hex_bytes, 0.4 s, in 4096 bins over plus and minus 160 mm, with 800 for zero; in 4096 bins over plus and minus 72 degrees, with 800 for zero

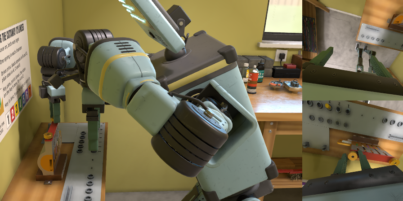R -308 448 1039, -1 100 0, 50 0 -86, 33. L -118 341 705, -1 100 0, -11 0 99, 110. Base. Camera 608, 2 34 94, 100 -4 0

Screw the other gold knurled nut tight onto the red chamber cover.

8007FF7F88087FE690B2D800800800800800800000800800800
